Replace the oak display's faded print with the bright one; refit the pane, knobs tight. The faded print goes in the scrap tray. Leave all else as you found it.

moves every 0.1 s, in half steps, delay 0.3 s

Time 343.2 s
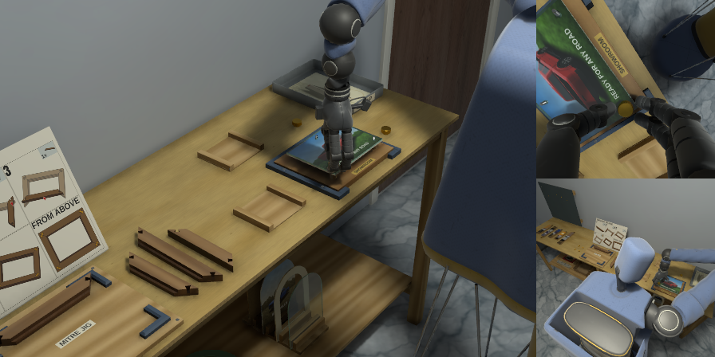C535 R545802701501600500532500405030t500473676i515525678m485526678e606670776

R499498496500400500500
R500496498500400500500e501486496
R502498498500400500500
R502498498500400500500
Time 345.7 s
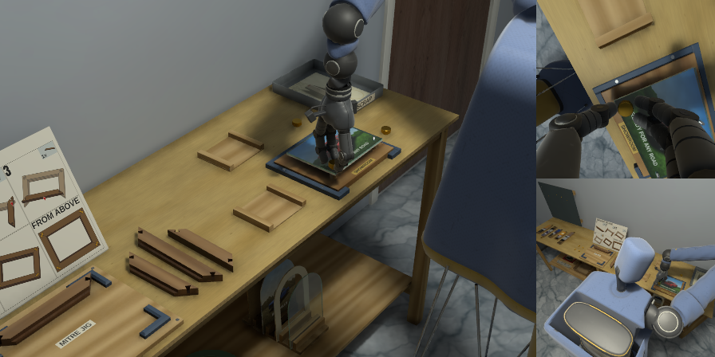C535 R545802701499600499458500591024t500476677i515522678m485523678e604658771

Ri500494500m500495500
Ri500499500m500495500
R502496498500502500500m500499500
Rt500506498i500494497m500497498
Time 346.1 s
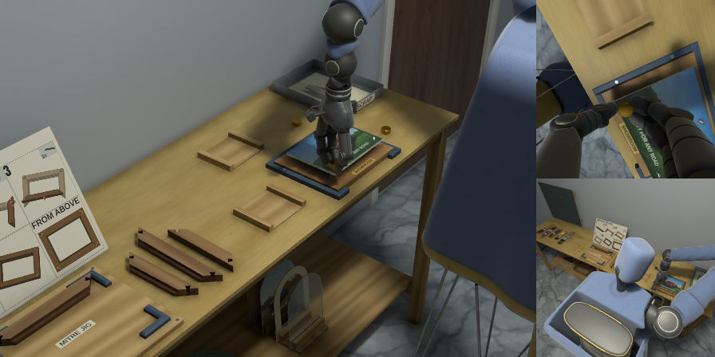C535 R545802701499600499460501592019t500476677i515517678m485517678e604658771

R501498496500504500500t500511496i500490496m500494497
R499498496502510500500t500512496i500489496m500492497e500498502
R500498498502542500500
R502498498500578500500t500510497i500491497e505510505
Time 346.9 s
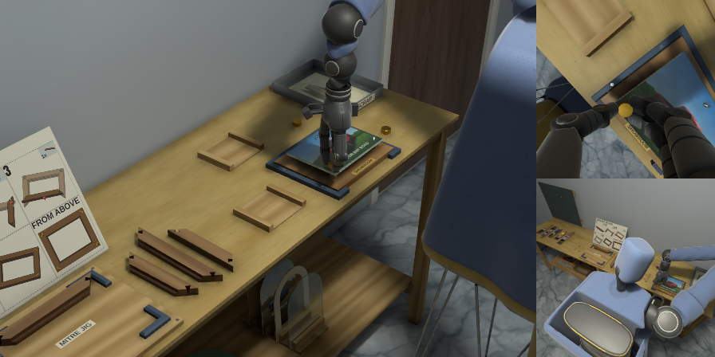C535 R545802701499600500490500600014t500478676i515514678m485515678e604658771

R499496496500600500500
R502498498500600500500e505516507
R502498498500600500500
R499496496500600500500
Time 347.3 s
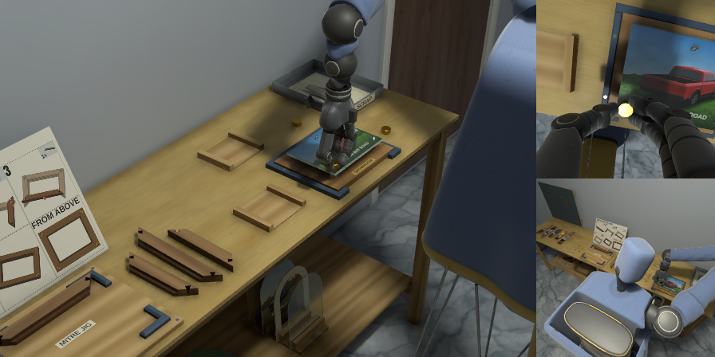C535 R545802701499600500558500581014t500478676i515514678m485515678e604661772

R500498498500600502500e505512505
R500498498502600502500
R499496496502600500500
R499498496500600500500e506520509
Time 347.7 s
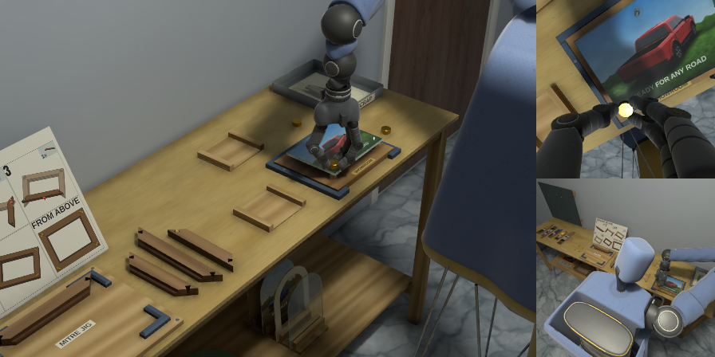C535 R545802701500600500595500531014t500478676i515514678m485515678e605664774

R500498498500600500500
R500496498500600500500e507514507
R500498498500602500500
R500498498500602502500e512516510
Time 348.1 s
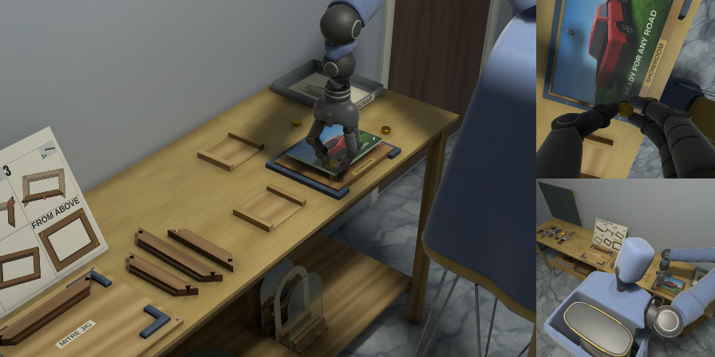C535 R545802701500600501587500451014t500478676i515514678m485515677e604667774

R502498498500600502500
R500498498500600500500e510514508
R500496498500600500500
R500496498500600500500
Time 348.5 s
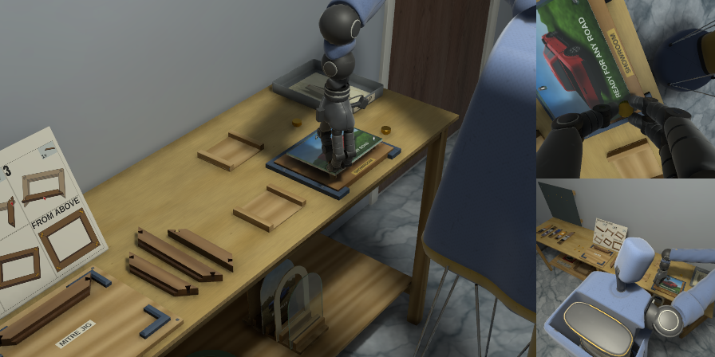C535 R545802701501600500541500409013t500478676i515514678m485515678e605670776

R502498498500600500500e509516506
R502498498500600500500
R502496498500600500500
R502498498500600500500e509514506
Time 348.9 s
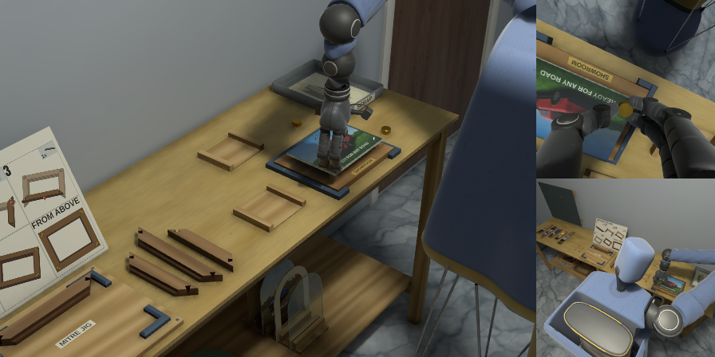C535 R545802701501600499462500408013t500478676i515514678m485515678e607673777

R502498498500600500500
R502496498502600500500
R502498498500600500500e509512505
R502498498500592500500
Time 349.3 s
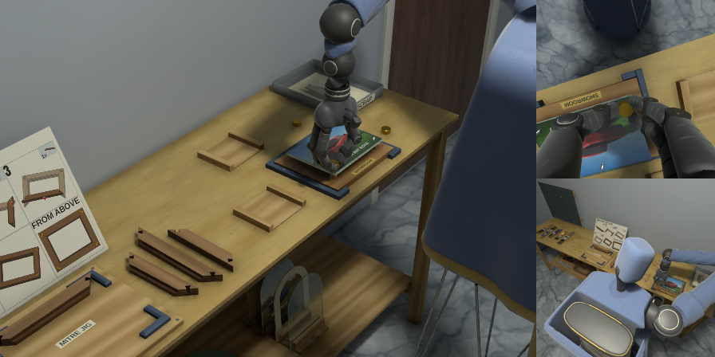C535 R545802701501600499414500449013t500478676i515514678m485515678e608676778

R502496498500556500500
R502498498500520500500
hold
hold
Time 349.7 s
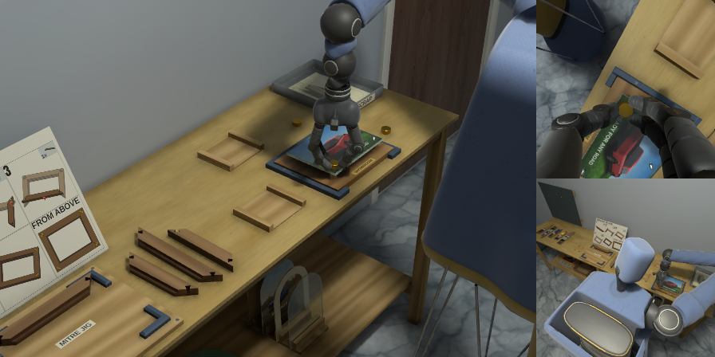C535 R545802701500600499402500518013t500478676i515514678m485515678e609677779

Rt500510496i500492497m500492497
R502498498502496500500t500503499i500498499m500498499
R502498498502492500500t500499500i500501500m500501500
R500498498500484500500t500498500i500502500m500502500
R500498498500454500500t500496500i500503500m500503500
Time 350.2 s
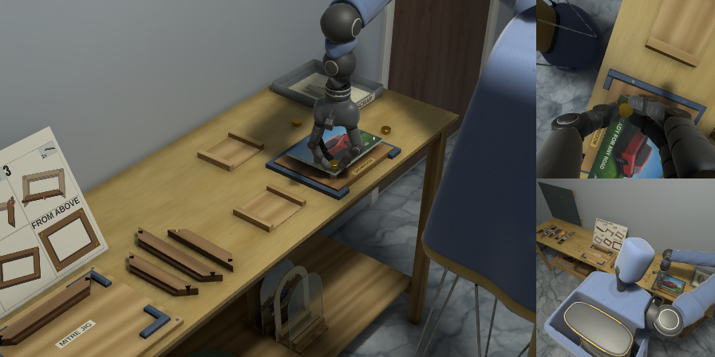C535 R545802701500600499406500535014t500478676i515514678m485515678e609678779

R500498498500420500500t500496500i500505500m500505500e500494498
R500496498500402500500t500494500i500510500m500508500
R499496496500400500500t500498500i500508500e497488494
R501498496500400500500t500501500i500505500
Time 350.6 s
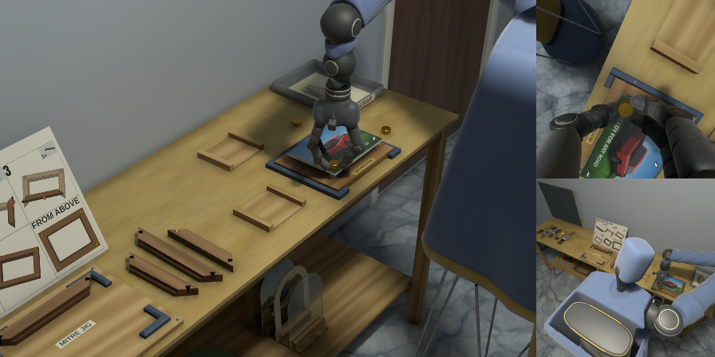C535 R545803701500600499402500519019t500476676i515517678m485517678e609678779

R499498496500400500500t500502500e497488496
R500498498502400500500
R500496498502400500500
R502498498500400498500e497488494
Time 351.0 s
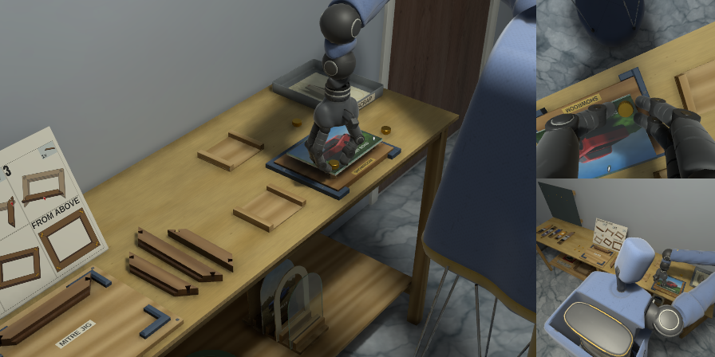C535 R545802701500600499414500450031t500472676i515526678m485525678e608675778

R502498498500400498500
R500498498500400500500
R499496496500402500500e500490498
R500496498500400500500
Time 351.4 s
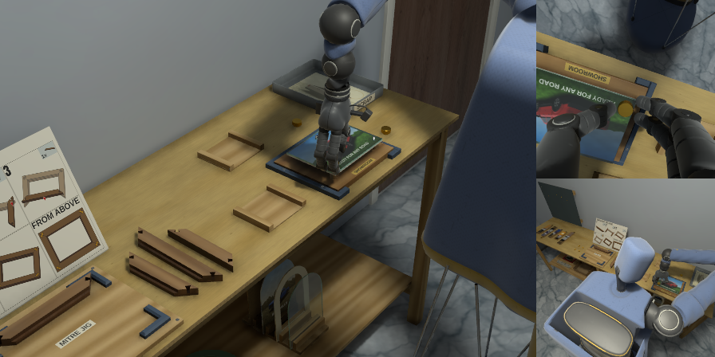C535 R545802701501600500469500405030t500473676i515526678m485525678e606672777

R500496498500400500500e499486496
R502498498500400500500
R501498496500400500500
R501498496500400500500e499490496
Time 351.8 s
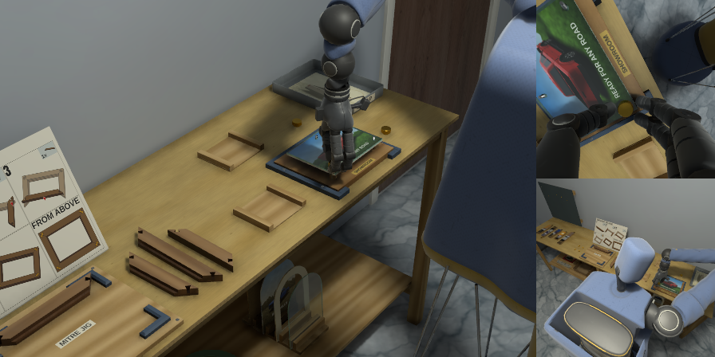C535 R545802701501600500540500408030t500473676i515526678m485525678e605669775

R500498498502400500500
R500496498502400500500
R500498498500400500500e506490499
R500498498500402500500
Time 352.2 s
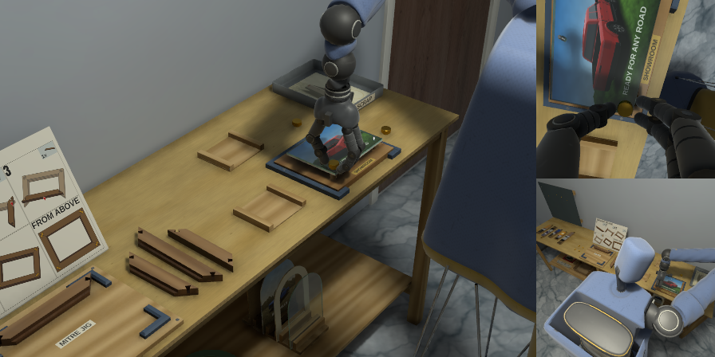C535 R545803701501600500591500458030t500473676i515526678m485525678e604667774

R502498498500402500500
R502496498500400500500e506492501
R500496498500400500500
R500496498500400500500e504486497
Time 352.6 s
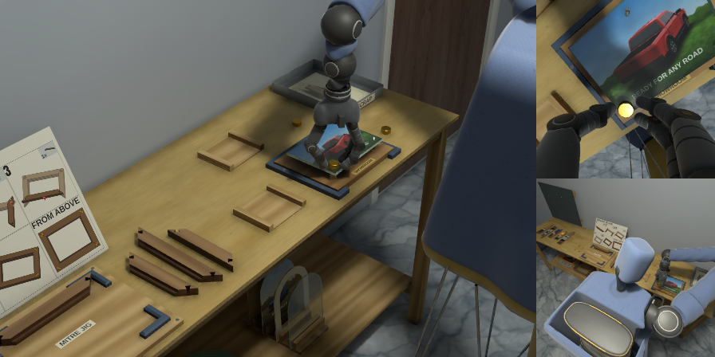C535 R545803701500600501596500529030t500473676i515526678m485525678e604664773

R500498498500400500500
R500498498500400500500
R502498498500400500500e504492497
R502498498500400500500
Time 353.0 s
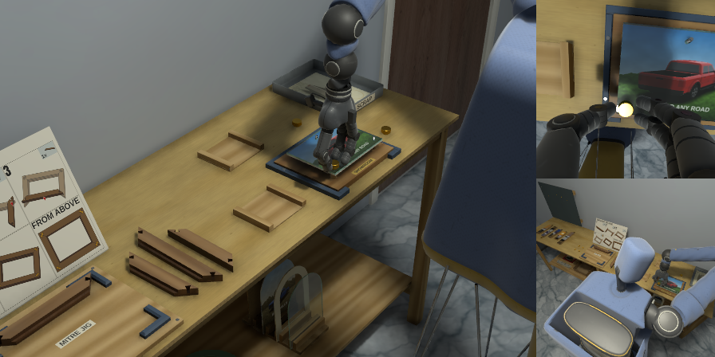C535 R545802701499600500552500585030t500473676i515526678m485525678e604661773

R499496496500410500500
R499498496500444498500e500494498
hold
R502498498502498500500
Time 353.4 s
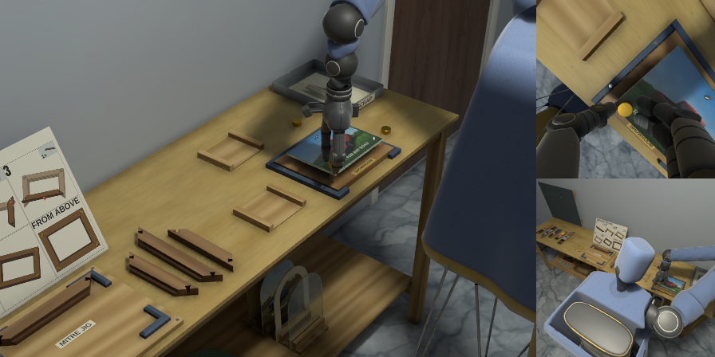C535 R545802701499600499482500598030t500473676i515526678m485525678e604658772

hold
hold
Rt500504500i500494500m500496500
R500498498500502500500
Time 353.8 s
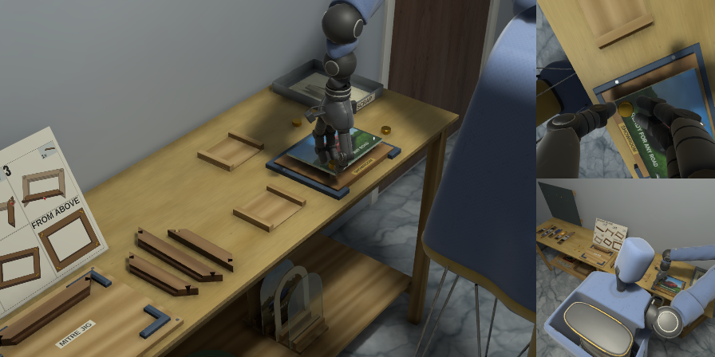C535 R545802701499600499458500591030t500473676i515526678m485525678e603657771

Rt500504500m500496500
R500498498500502500500t500499500i500494500m500496500
R500498498500502500500t500499500i500494500m500496500
R500498498500504500500i500494500m500496500
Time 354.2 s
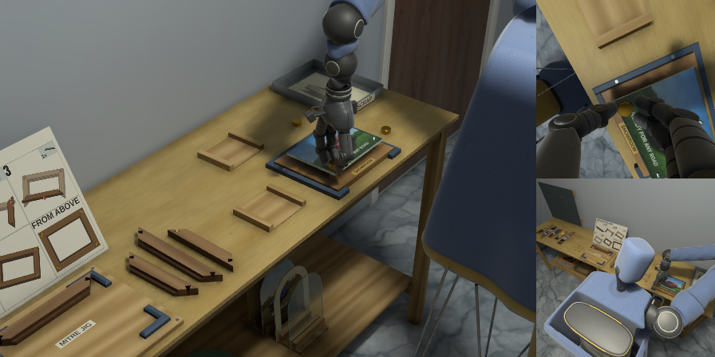C535 R545802701499600500459500591024t500476676i515522678m485523678e603657771

Ri500494500m500496500
R501498496500502500500i500498500m500496500
R501498496500502500500m500496500
Ri500500499m500495500
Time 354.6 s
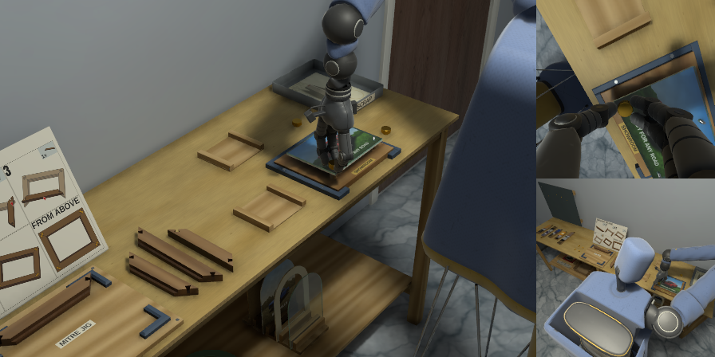C535 R545802701499600499460500592020t500475677i515516679m485518678e603657771

R502498498500502500500t500503499i500495498m500498499
R502498498500510500500t500509497i500490496m500494497
R499498496500542500500t500515495i500486495m500490496
R499496496500578500500t500515495i500486495m500490496e503512506
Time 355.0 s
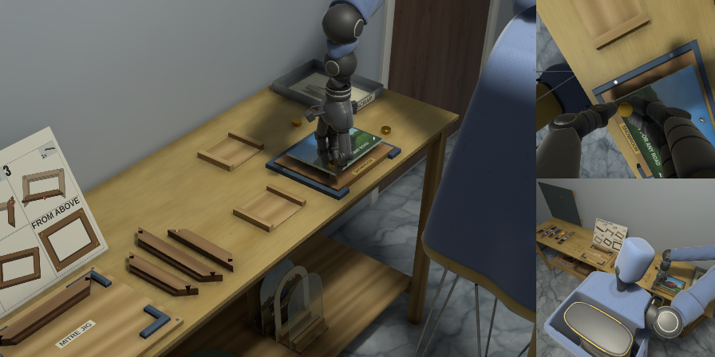C535 R545802701499600499462500592018t500475677i515515679m485515678e604657771

R501496496500596500500m500489496
R501496496500600500500
R502496498500600500500e505514505
R500498498502600502500
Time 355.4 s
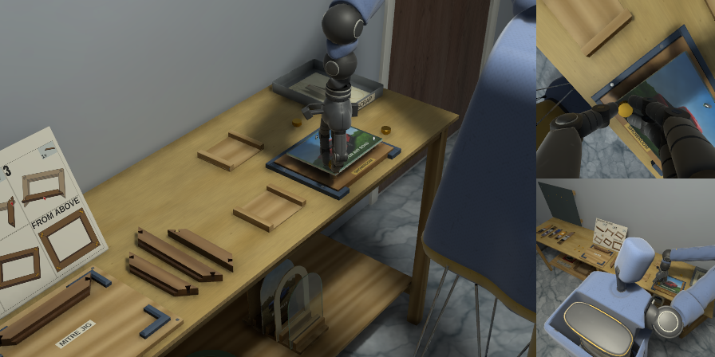C535 R545803701499600499481501598014t500477676i515513678m485514678e604659772

R499496496502600502500
R499496496500602500500e505516507
R499498496500600500500
R499496496500600500500e505514507
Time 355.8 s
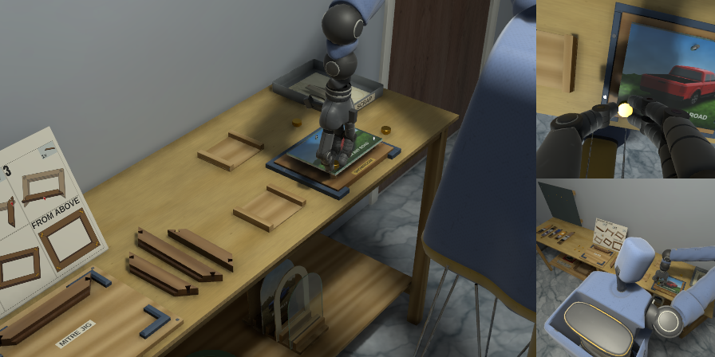C535 R545803701499600500551500586013t500477676i515513678m485514678e604661773

R500496498500600502500
R500498498500600502500e508516509
R499498496500600500500
R499496496500602500500e505514507
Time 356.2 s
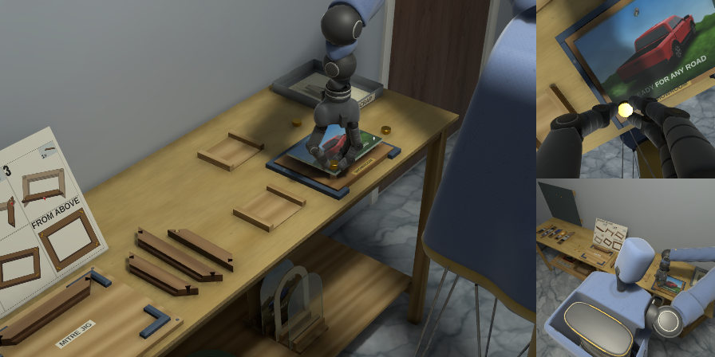C535 R545803701500600501598500521013t500478676i515513678m485514678e604664773

R500498498500600500500
R500498498500600500500e507514507
R500496498500600500500
R500498498502600502500
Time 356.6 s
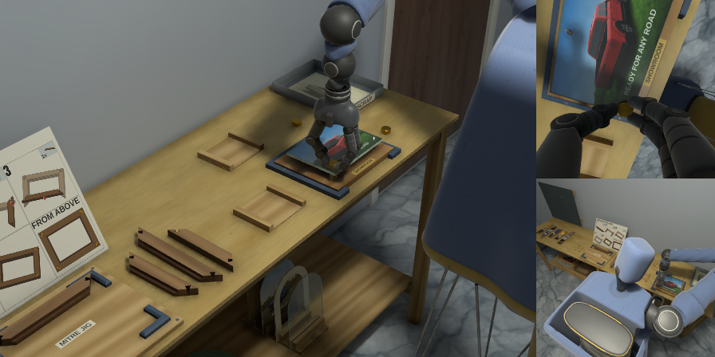C535 R545803701501600501587500451013t500477676i515513678m485514678e604667775

R500498498502600502500e505516505
R500496498500602500500
R500496498500602500500e512516510
R500498498500600500500
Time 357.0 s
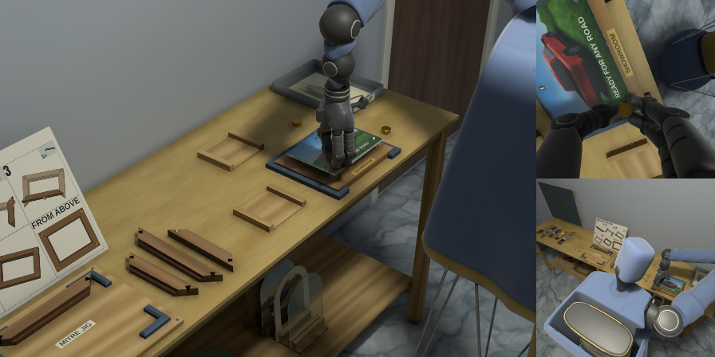C535 R545803701501600500541500409013t500477676i515513678m485514678e605670776

R502498498500600500500e509514506
R502498498500600500500
R502498498502600500500e507516507
R502496498502600500500
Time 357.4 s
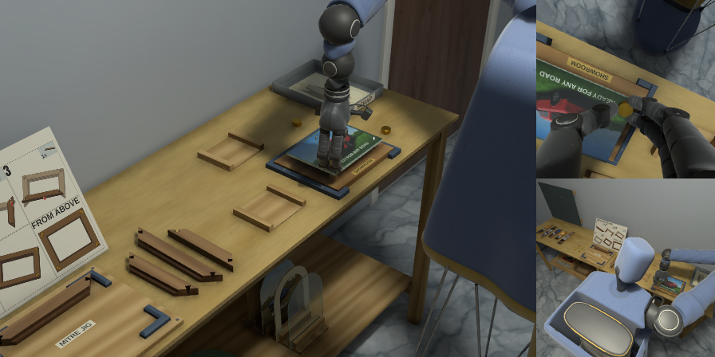C535 R545803701501600499461500408013t500477676i515513678m485514678e606673777

R502498498500600502500e511512506
R502498498500600502500
R502496498500600500500
R502498498500592500500e509514506
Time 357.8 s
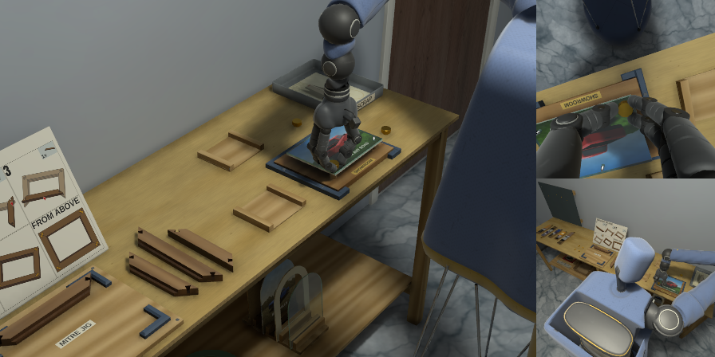C535 R545803701501600499409501457013t500478676i515513678m485514678e607676778

R502498498500556500500
R502496498500520500500
hold
hold
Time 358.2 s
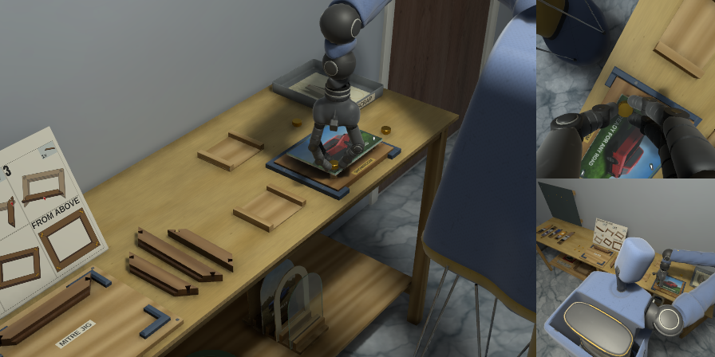C535 R545803701500600499404500526013t500478676i515513678m485514678e609678779

R502498498502498500500t500510496i500491496m500493497
R502498498502496500500t500503499i500497499m500498499
R502496498500492500500t500499500i500501500m500501500
R502498498500484500500t500498500i500502500m500502500
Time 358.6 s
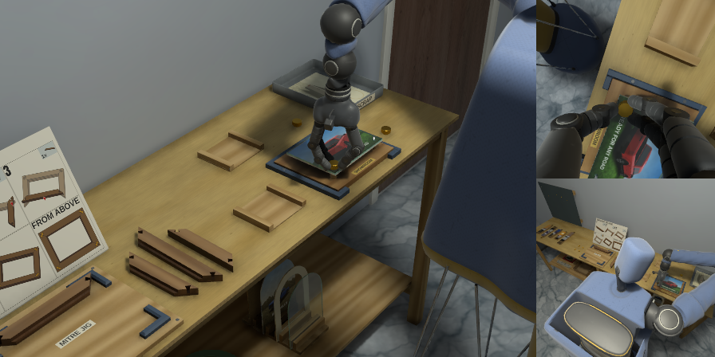C535 R545803701500600499406500535013t500478676i515513678m485514678e609678779

R502498498500454500500t500497500i500503500m500503500
R500498498500422498500t500495500i500504500m500505500e497490496
R500498498500406498500t500495500i500511499m500510500
R499496496500404500500t500498500i500512499m500509500
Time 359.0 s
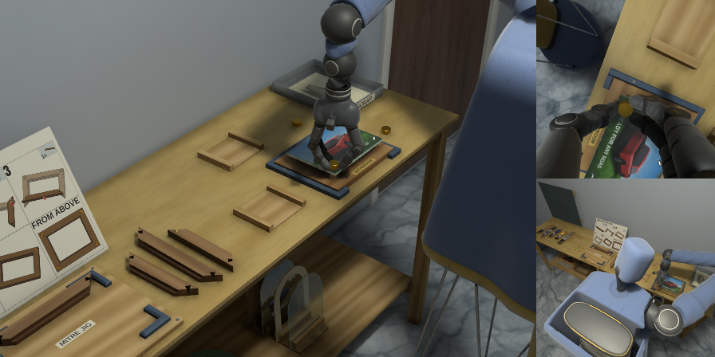C535 R545803701499600499405500531016t500476676i515515679m485516678e609678779

R501498496500402500500t500501500i500507499m500505500e497492496
R499498496500402500500i500502500
R499498496500402500500i500498500
R500496498502402500500e498490498
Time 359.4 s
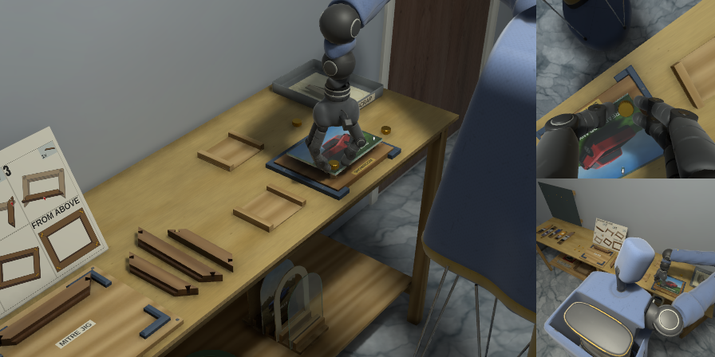C535 R545803701501600499403500477029t500471676i515522678m485523678e608676778

R500496498502402500500i500499500e495482495
R500496498500402500500
R502498498500402500500e502490498
R502498498500404500500
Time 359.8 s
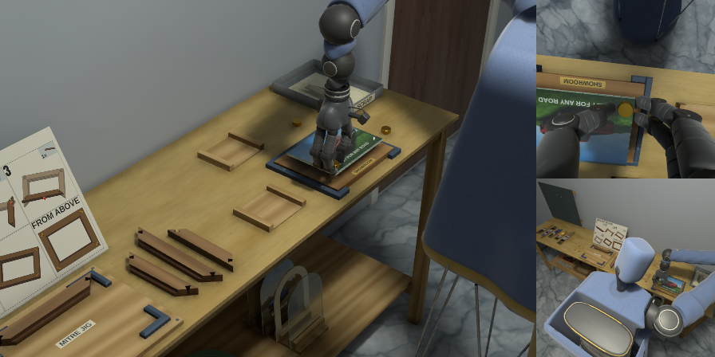C535 R545803701501600499449500414031t500473676i515526678m485526678e607674777

R499498496500402500500e500488498
R500498498500402500500
R500496498502404500500
R502498498502402500500e497486494
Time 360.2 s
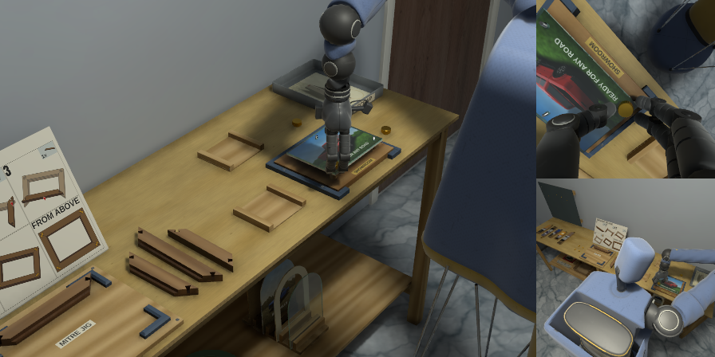C535 R545803701501600500518500402030t500473676i515526678m485526678e606671776

R499498496500402500500
R499496496500402500500
R502496498500402500500e504490497
R502498498500402500500
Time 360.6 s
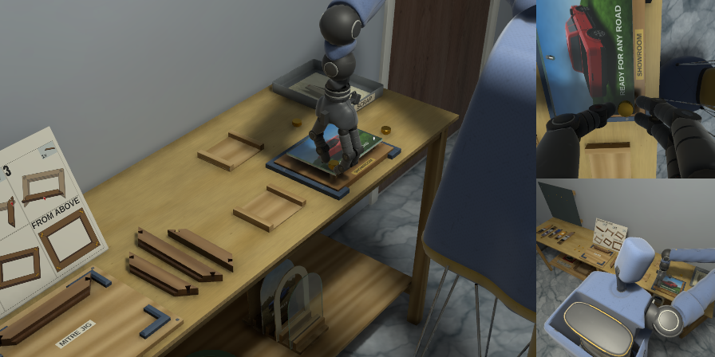C535 R545803701500600501578500437030t500473676i515526678m485526678e604668775

R500498498500402500500
R500498498502404500500e502490500
R500498498502404500500
R500496498500402500500e504490497
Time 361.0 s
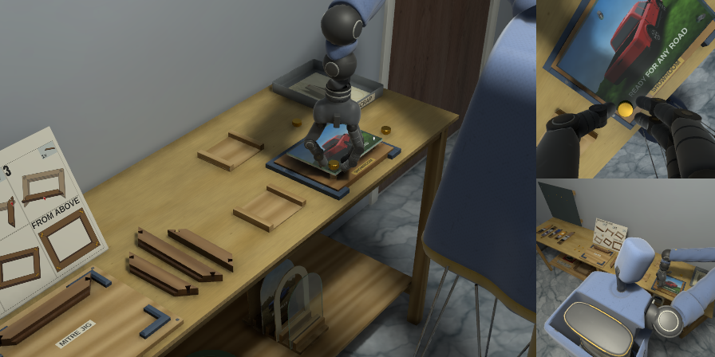C535 R545803701500600501600500503030t500473676i515526678m485526678e604665774

R502496498500402498500
R502496498500402500500e506488499
R502498498500402500500
R500498498500402500500
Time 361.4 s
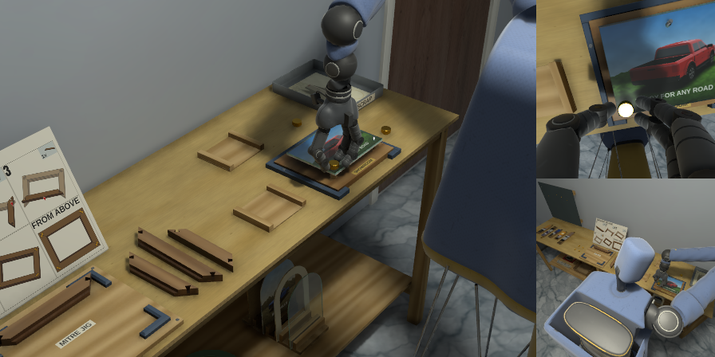C535 R545803701499600501574500568030t500473676i515526678m485526678e604662773

R500498498500402500500e501490496
R500498498500404500500
R499496496500404500500
R501498496500404498500e499490496
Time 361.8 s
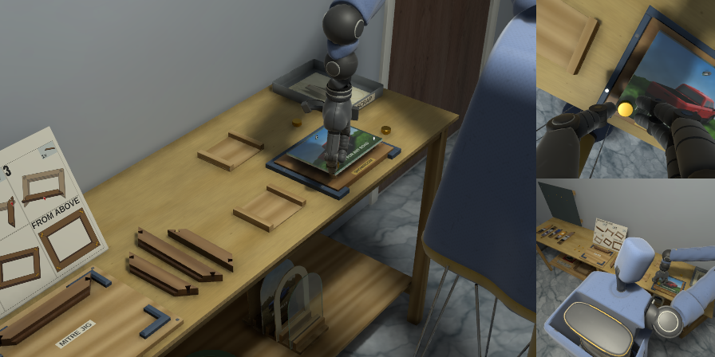C535 R545803701499600500520500598030t500473676i515526678m485526678e604660772

R502498498502434500500
R500498498502472500500
R500496498500494500500
hold
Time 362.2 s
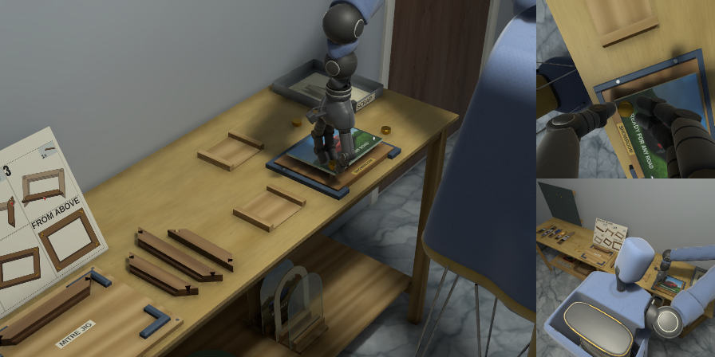C535 R545803701499600499452500588030t500473676i515526678m485526678e603657771

hold
R500498498500502500500t500502500i500498500m500498500
Rt500504500i500495500m500495500
R499498496500502500500t500504500
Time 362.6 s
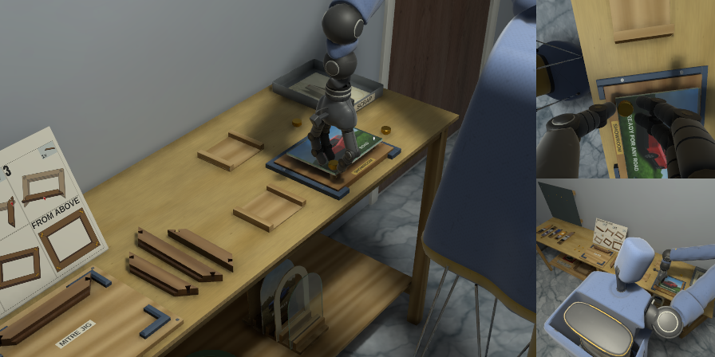C535 R545802701499600499435500576030t500473676i515526678m485526678e603656770

R501498496500504500500t500504500i500495500m500495500
Rt500499500i500495500m500495500
Ri500495500m500495500
R500498498500502500500i500495500m500495500
